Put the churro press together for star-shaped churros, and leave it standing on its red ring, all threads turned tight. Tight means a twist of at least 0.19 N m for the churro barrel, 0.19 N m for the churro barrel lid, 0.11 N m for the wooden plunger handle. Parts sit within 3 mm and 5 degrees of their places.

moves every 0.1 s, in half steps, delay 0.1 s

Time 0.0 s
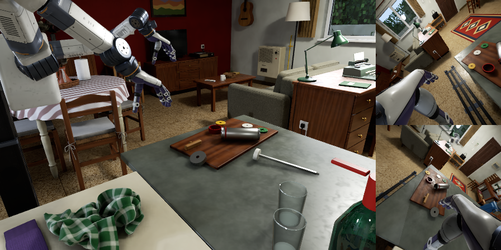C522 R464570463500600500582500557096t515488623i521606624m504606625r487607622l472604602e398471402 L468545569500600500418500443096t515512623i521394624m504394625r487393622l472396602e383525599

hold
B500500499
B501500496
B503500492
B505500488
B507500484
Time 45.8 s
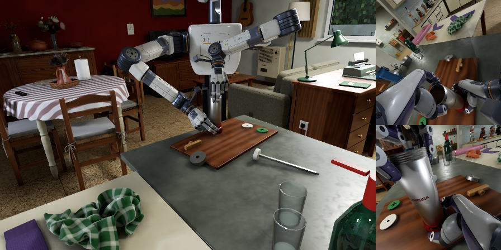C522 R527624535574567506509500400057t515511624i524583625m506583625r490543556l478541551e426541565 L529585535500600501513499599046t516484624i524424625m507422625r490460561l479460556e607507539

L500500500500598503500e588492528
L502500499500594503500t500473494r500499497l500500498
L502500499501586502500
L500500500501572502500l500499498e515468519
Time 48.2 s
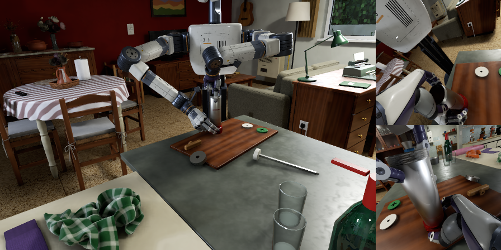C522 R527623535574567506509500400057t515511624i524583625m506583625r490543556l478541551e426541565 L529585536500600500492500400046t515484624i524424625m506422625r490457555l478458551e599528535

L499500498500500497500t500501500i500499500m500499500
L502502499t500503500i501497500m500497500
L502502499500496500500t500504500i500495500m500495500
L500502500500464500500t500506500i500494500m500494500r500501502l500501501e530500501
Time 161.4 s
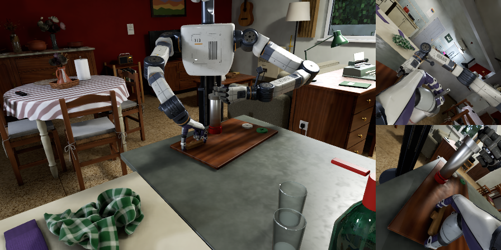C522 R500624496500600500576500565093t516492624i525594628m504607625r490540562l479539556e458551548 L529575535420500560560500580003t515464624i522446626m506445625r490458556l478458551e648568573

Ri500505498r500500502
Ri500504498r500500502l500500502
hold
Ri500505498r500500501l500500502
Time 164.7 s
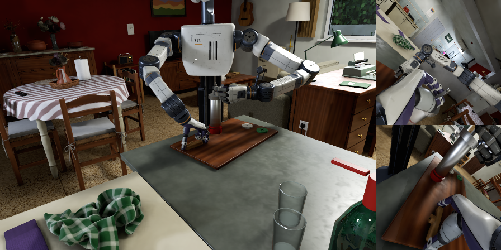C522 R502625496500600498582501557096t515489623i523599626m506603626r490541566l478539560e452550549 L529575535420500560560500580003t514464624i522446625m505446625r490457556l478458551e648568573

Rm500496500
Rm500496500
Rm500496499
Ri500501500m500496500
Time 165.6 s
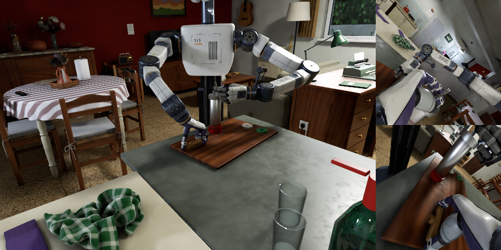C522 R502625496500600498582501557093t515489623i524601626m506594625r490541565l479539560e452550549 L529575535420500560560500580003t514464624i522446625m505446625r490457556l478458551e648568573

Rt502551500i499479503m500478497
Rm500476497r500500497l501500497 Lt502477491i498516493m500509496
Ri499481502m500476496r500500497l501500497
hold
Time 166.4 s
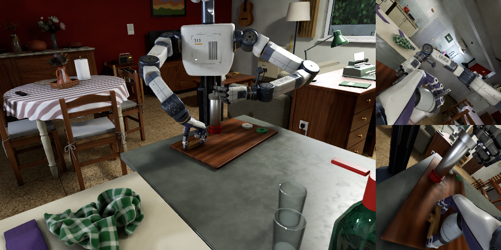C522 R502624496500600498583501556076t513497625i527600626m505576623r491540558l479539553e452550549 L529575535420500560560500580003t515465624i526447626m506446625r490457556l478458551e648568573

R495472512493498498500e454472507
R487452529484498490500t505541498i495472503r499501499e408462521
R482440544478496482500t505537498i495469504m501498500r499501499l500501499e383460537
R480428558471494477500 Li495515493
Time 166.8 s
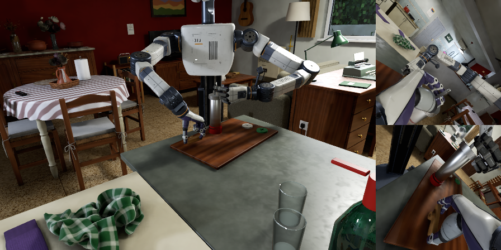C522 R500615501507599488581501558073t514503626i525603625m506578624r490541557l479540552e436543553 L530575535420500560560500580003t515465624i526447626m506446625r490457556l478458551e648567573

R483418568467492473500i496467504r500501499l500501499
R490412570463492468500
R496410571462492466500e398484587
R505412569462492466500e418486580
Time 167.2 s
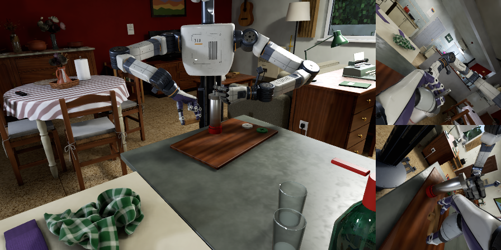C522 R499597515528589464578500562073t515503626i525603625m506577624r490542556l478541551e411538569 L530575535420500560560499580003t515465624i527447625m506446625r490457556l478458551e648567573

R513412567464490465500
R524416563462490464500
R530418558462490464500
R540424555463490461500t505536498i495467503m501499500r500501499l500501500
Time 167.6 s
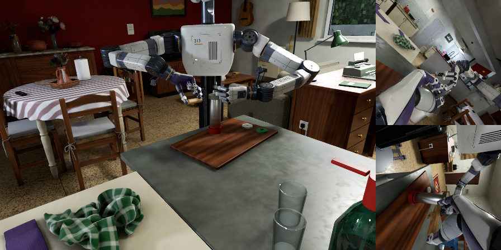C522 R504578528551566445574499567073t515502626i525603625m506577624r490542556l478541551e399539585 L529575535420500560560500580003t515465624i527447625m506446625r490457556l478458551e648568573

R548430549464490460500e482532541 Lt502476491i493515493
R556438540464492460500
R561446530463492458500
R567458522466490458500 Lt503476490i494517492
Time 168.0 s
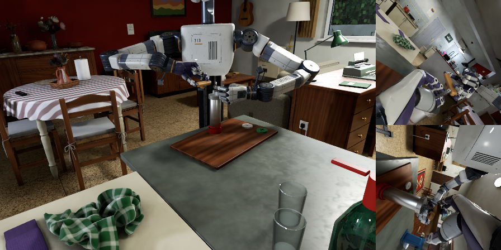C522 R516563536569532435569497572073t517502626i524602625m506577625r490543556l478542551e397548591 L529575535420500560560500580003t515465624i525447625m506446625r490457556l478458551e648568573

R568470514468490461500t501536498m501500500
R553488508476494471500
R531508503486498483500e532570507
R513514503494498492500
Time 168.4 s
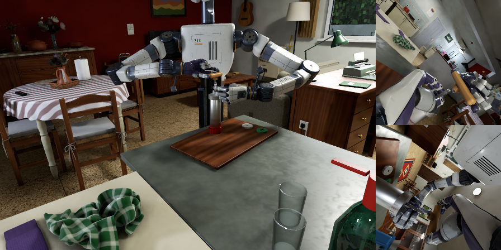C522 R527559538576505435565496576073t516502626i524602625m506577625r490543556l478542551e405565590 L529575535420500560560500580003t515464624i524447626m506446625r490457556l478458551e648568573

hold
hold
hold
R499502496499500496500
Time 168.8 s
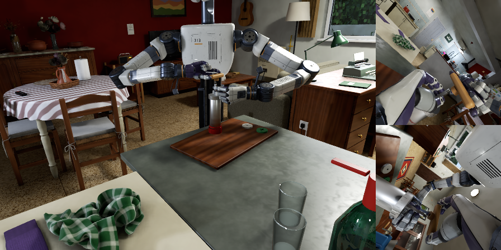C522 R527560538577503436564496576073t516502626i524602625m506577625r490543556l478542551e406568591 L529575535420500560560500580003t515464624i524447626m506446625r490457556l478458551e648568573

R495502494498500491500t501535498i496467503e513534515
R492504494500500490500e515540521
R492502494499500493500e514534520
R496502495499500496500
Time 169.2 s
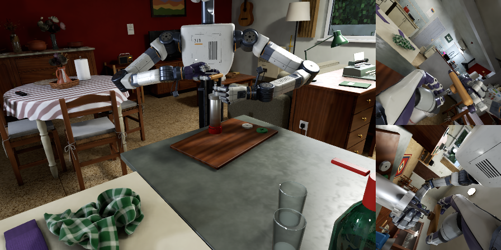C522 R526560537577499436564493576073t515502626i524602625m506577625r490543556l478542551e408573594 L529575535420500560560500580003t515464624i524447626m506446625r490457556l478458551e648568573

hold
hold
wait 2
R500502500502500499500t501535498i496466503m501501501
R500506500e509518508
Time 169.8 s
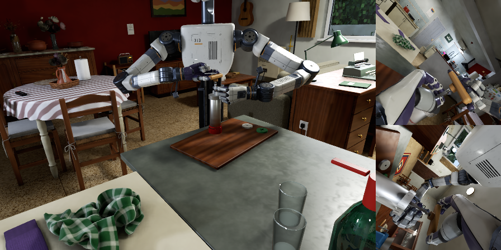C522 R526560537577498436564492576073t515502626i524602625m506578625r490543556l478542551e409576595 L529575535420500560560500580003t515464624i524447626m506446625r490457556l478458551e648568573

R500506500e512522511
R500506500e510518510
R500504500e508514506
R500504500e508514506 Lt502477491i496518491m500507497
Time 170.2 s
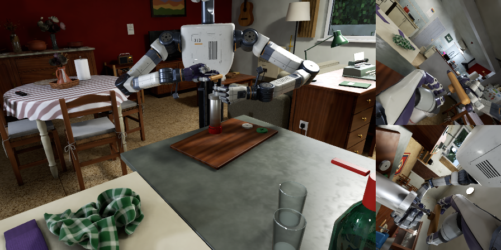C522 R526561537577498436564492576073t514502626i524602625m505578625r490543556l478542551e411579597 L529575535420500560560500580003t515464624i524447626m506446625r490457556l478458551e648567573

R500504500e508512506
R500504500e505510506
R500504500i495465503m502500500
R500504500
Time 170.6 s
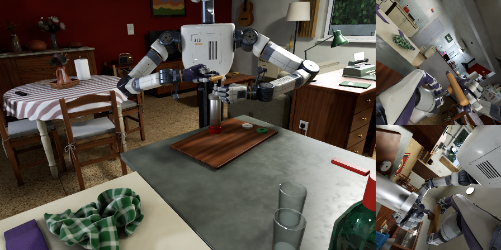C522 R526562537577498436564492576073t514503626i524602625m505578625r490543556l478542551e413582598 L529575535420500560560500580003t514464624i521447625m506446626r490457556l478458551e648568573

hold
R500502500
R500502500
hold
R500500500 L500500500
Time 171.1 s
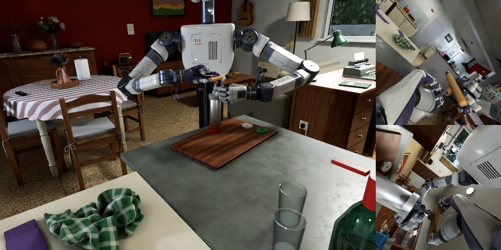C522 R526563537577498436564492576073t514502626i524603625m506578625r490543556l478542551e413583599 L529575535420500560560500580003t514464624i521447625m507446626r490457556l478458551e648568573

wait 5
Rt502525500i497475503m501500500
Rt501507501i499493502
Rt500499500i500501500m500501500
Rt500497500i500502500m500504500
Rt500495499m500507500r500500501
Rt500491498m501527499r500499502l500500503
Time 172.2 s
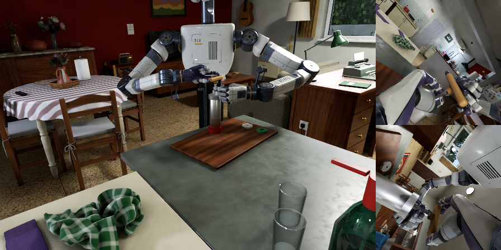C522 R526563537577498436564492576078t514499626i524605625m505580625r490543556l478542551e413582599 L529575535420500560560500580003t514464624i521447625m507446626r490457556l478458551e648567573

Rt501490498i500501500m501534498r500498506l501498505
Rm502532496r500499504l501497506 Li499517492m499508496
Rt501496499m501514498r500498506l500499503
Rm500496501r500499505l500500502
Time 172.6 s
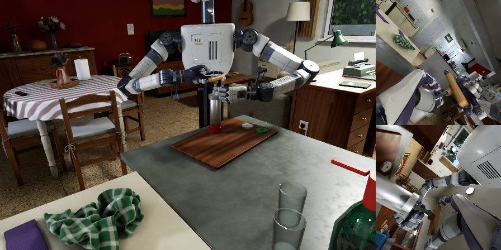C522 R526563537577498436564492576096t515489623i524606624m507615623r490541561l479540556e413582599 L529575535420500560560500580003t514464624i518447625m506446625r490457556l478458551e648568573

Rm500490503l500500502 Li502519491
hold
Rm500496501r500500501 Lt502477491i501518492
Rl501500501 Li498515493
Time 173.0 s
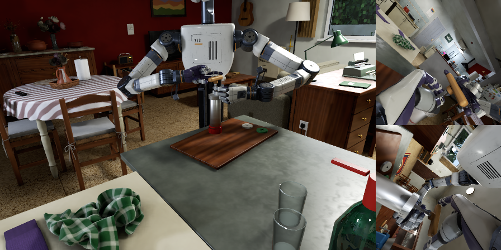C522 R526563537577498436564492576096t515488623i524606624m507607625r490540565l478540558e413582599 L529575535420500560560500580003t515465624i523447625m506446625r490457556l478458551e648568573

hold
hold
R489500512l500499501 Li496514494
R479496525501500502500
R474482532509496511500
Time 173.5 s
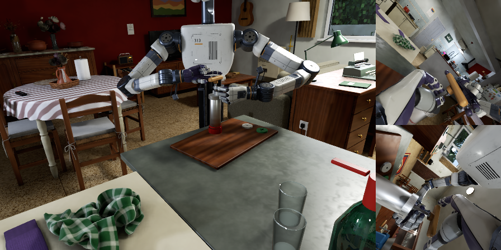C522 R524562539577498436564492576096t515488623i524606624m507606626r490540566l479539560e411582601 L529575535420500560560500580004t514465624i523447626m506446625r490457556l478458551e648567573

R479466531518488524500
R491452518526482538500e472414432 Li498516493
R504448505531480547500e495406403
R516450497532478551500
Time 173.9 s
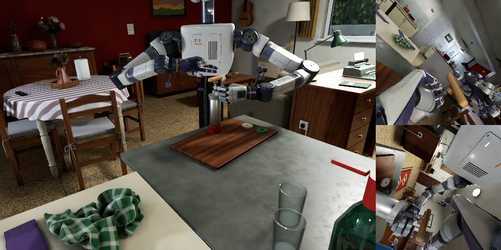C522 R522554544580528447557493582096t515488623i524606624m507606626r490540566l479539560e405565589 L529575535420500560560500580003t514465624i528448625m506446625r490457556l478458551e648568573

R523458497532478554500 Li493511495
R527466496529478554500
R531474493525480555500
R535484492523480556500e586406406 Lt503477491i495515493
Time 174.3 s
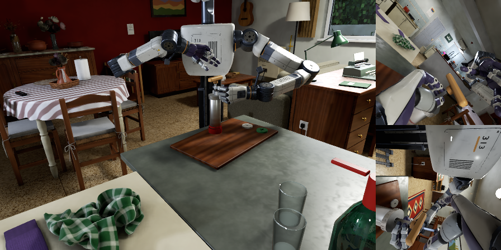C522 R526549544571562466547495588096t515488623i524606624m506606626r490540566l479539560e412550571 L529575535420500560560500580004t513465624i524446626m506446625r490457556l478458551e648567573

R538492492523478556500e598412417
R536500491521478557500e605418429
R535508492517478558500e614422443
R531514493514480558500e612428457
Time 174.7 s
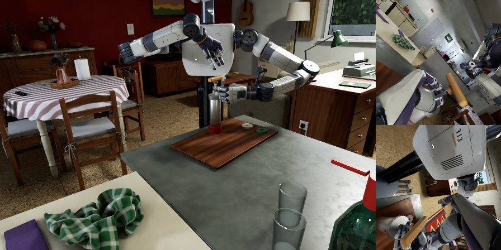C522 R533550543537592490531498595096t515488623i524606624m506606626r490540566l479539560e439527550 L529575535420500561561500580004t514465624i523446626m506446625r490457556l478458551e648568573

R526522494513480557500e615438467
R517536496509482549500
R512544498506486536500
R504542499502494519500
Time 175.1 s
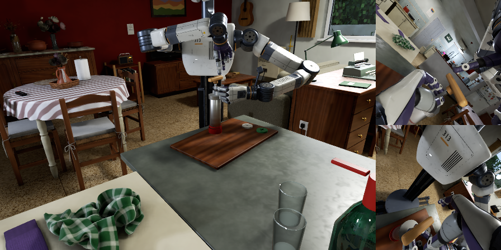C522 R536557542503600500519500598096t515488623i524606624m506606626r490540566l479539560e459520545 L530575535420500560560500580004t514465624i523446626m506446625r490457556l478458551e648568573

R500536500
R498520501498500501500
R500506500
R503500500 Lt504477491i497516492
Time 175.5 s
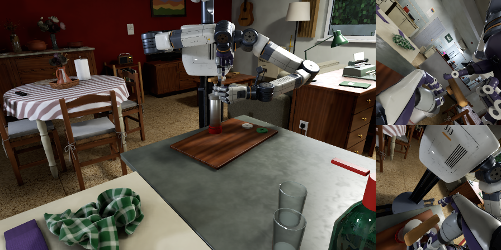C522 R536562542500600500518500598096t515488623i524606624m506606626r490540566l479539560e460522545 L529575535420500560560500580004t514465624i523446626m506446625r490457556l478458551e648567573

hold
R497500500
R476500499
R448502499502500499500e454498507
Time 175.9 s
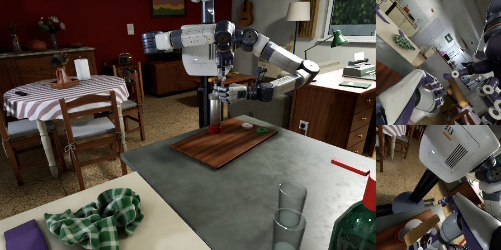C522 R535562542500600500518500598096t515488623i524606624m506606626r490540566l479539560e460522545 L529575535420500560560500580003t514465624i524447625m506446625r490457556l478458551e648567573

R436502517
R442500540
R467500561
R495500569e475498508
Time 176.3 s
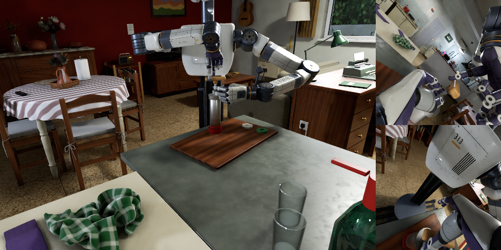C522 R523562547501600500518500598096t514487623i524606624m506606626r490540566l479539560e448522547 L529575535420500560560500580003t514465624i524447625m506446625r490457556l478458551e648567573

R527500564e504494499
R548500549
R563500523
R570500497
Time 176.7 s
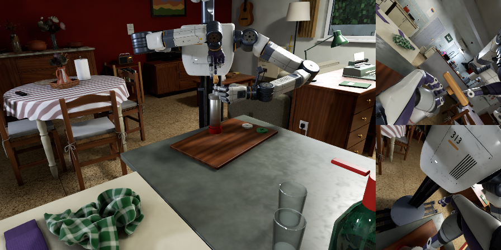C522 R531562560500600500518500598096t516487623i524606624m506606626r490540566l479539560e452522547 L529575535420500560560500580003t514465624i524447625m506446625r490457556l478458551e648567573

R561502468e565498488
R544502446e552484494
R512500433e527478498
R484500430t498499500e504480502 Lt505477491i496516493
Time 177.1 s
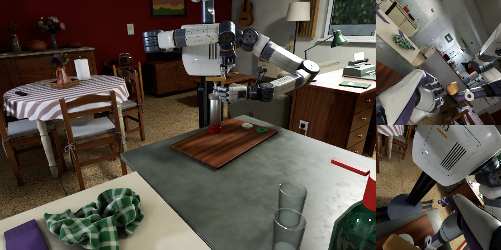C522 R541562550500600501518499598096t516489624i524606624m506606626r490540566l479539560e462520545 L530575535420500561561500580003t514465624i524447625m506446625r490457556l478458551e648568573

R457500445t499498499e475486505
R438500468
R431500498 Li492514494
R435500525
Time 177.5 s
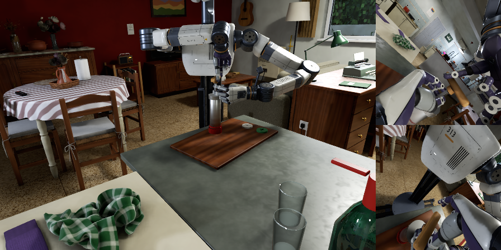C522 R531562542501600500518500598096t513488623i524606624m506606626r490540566l479539560e457518546 L529575535420500560560500580003t517465624i529448625m506446625r490457556l478458551e648567573

R453500549t502500500e440498516
R477500566e460494512 Li493516493m499507497
R508500569e488492505
R534500560t501502501
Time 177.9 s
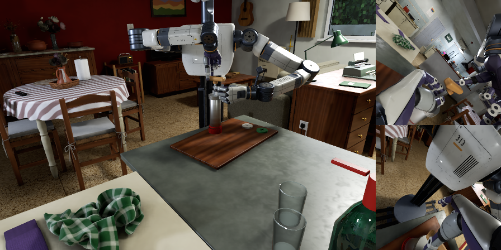C522 R524562555501600500518500598096t515486622i524606624m506606626r490540566l479539560e445518549 L529575535420500560560500580004t515465624i520446626m505446626r490457556l478458551e648567573

R556502537 Li499518491
R568502514t500502501
R567500484t499502500e568500485
R557500459e562494490 Lt503477491i497516492m500506497
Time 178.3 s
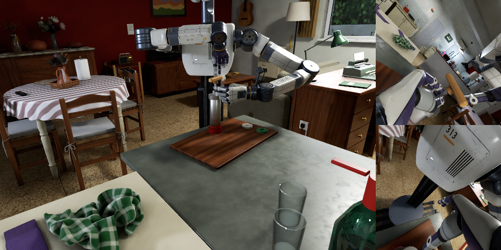C522 R536562558500600500518500598096t517489623i524606624m506606626r490540566l479539560e456518546 L530575535420500560560500580003t516465624i524447625m505446626r490457556l478458551e648568573

R531500441t497500499
R502500431t498498499
R471500436t498495498 Lt501477491i493514494
R449502451t499494498
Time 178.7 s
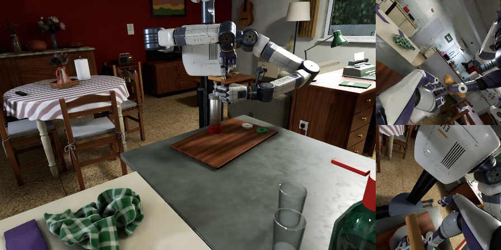C522 R539562546500600501518499598096t515489623i524606624m506606626r490540566l479539560e462518545 L530575535420500561561500580003t517465625i528448625m505446626r490457556l478458551e648568573

R437500480e450496508
R431500508e433494513 Li494516492
R442500537e435496515
R459500557t502500500e445502515
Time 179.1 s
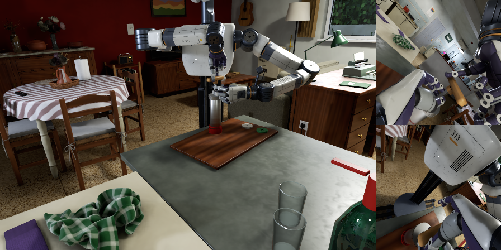C522 R525562545501600500518500598096t513483621i524606624m506606626r490540566l479539560e449518548 L529575535420500561561500580003t516465624i527447625m505446626r490457556l478458551e648567573

R488500567e471500509
R516500567t502501500e498496501
R546500553e528492493
R562502532
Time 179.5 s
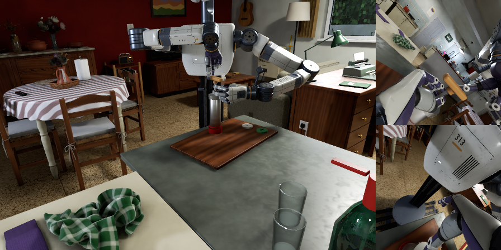C522 R527562558500600500518500598096t516483620i524606624m506606626r490540566l479539560e447517548 L529575535420500560560499580003t516465624i528448625m505446625r490457556l478458551e648567573

R568502501
R564500473
R546500449t497500500
R522500435e537498495 Lt501477491i492516492
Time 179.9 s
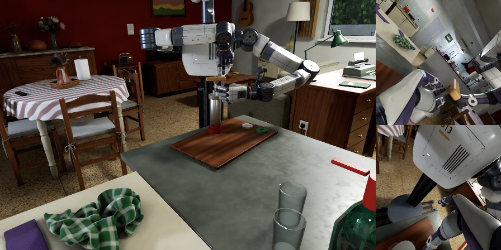C522 R540562554500600500518499598096t516485621i524606624m506606626r490540566l479539560e460518545 L530575535420500560560500580003t517465624i528448625m505446625r490457556l478458551e648567573

R491500432t498499499e510496500
R463500442e486498501
R441500463 Li496518492
R430500488
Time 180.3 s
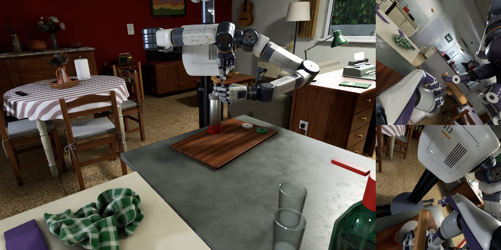C522 R536562543501600501518499598096t513485620i524606624m506606626r490540566l479539560e461518545 L529575535420500561561500580004t514465624i522446625m505445626r490457556l478458551e648568573

R434500521
R446500545e436494517
R473502561t502500501
R500502570
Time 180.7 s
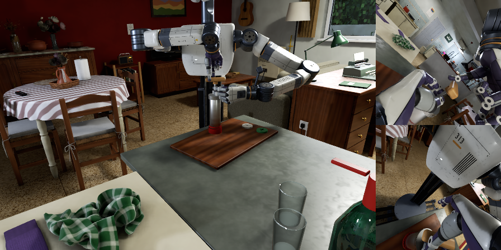C522 R523563550501600500518500598096t514483620i524606624m506606626r490540566l479539560e445518549 L529575535420500561561500580004t514465624i521447626m505446626r490457556l478458551e648567573

R530500561t502501501
R552500545
R566500518e558494486
R570500491t499501500e567492487
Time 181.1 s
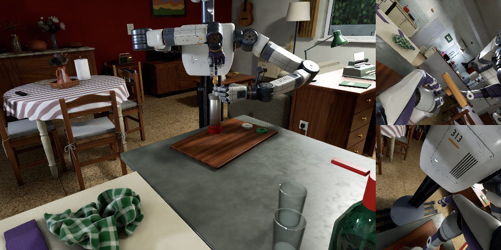C522 R532563560500600500518500598096t518483620i524606624m506606626r490540566l479539560e452518547 L529575535420500560560500580004t514465624i521447626m505446626r490457556l478458551e648568573

R558500463t497501500e564496489
R538502443500498500500 Lt502478492
R507502432t497499500
R481500433t498499499
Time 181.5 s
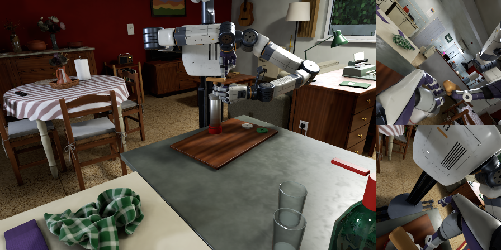C522 R540563549500600501518499598096t515486621i524606624m506606626r490540566l479539560e462518545 L529575535420500561561500580004t514464624i521446626m505445626r490457556l478458551e648568573

R477486454
R488468482t500498499e497480503
R491460492500492500500t501500501e503472503
R484462487500484500500t502502502
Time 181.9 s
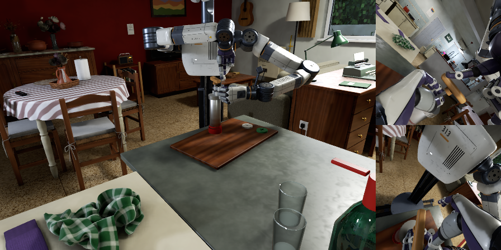C522 R537559543500600500517499599096t513484620i524606624m506606626r490540566l479539560e462517545 L529575535420500561561500580004t514465624i521447626m505446626r490457556l478458551e648568573

R475476479500474500500t502503502e510478502
R467490473500466500500e511474504
R468500474498468501500e510480502
R476500481498476501500e506492501
